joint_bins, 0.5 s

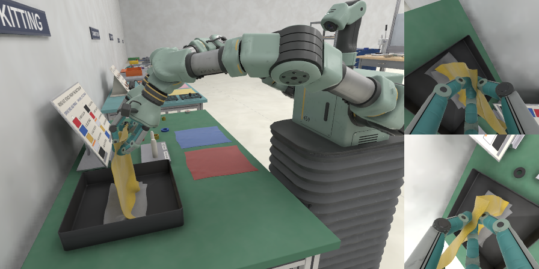R joints 118 9 -121 63 -102 66 37, 739 -79 230, 61 -1 -79, -79 1 -61, 0, tips 0 -7 148, 5 6 148, -7 6 149. L joints 119 10 -123 63 -99 64 35, 742 85 230, 61 -1 -79, 79 -1 61, 0, tips 0 9 147, 6 -3 148, -5 -4 147. Torso joints 315. Base. Camera 664 689 481, -21 -91 -37, -97 24 -5

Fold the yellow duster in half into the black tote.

115 124 125 118 115 111 140 35 128 128 128 128 128 128 128 128 128 115 125 126 118 117 111 140 29 128 128 128 128 128 128 128 128 128 128 128 128 128
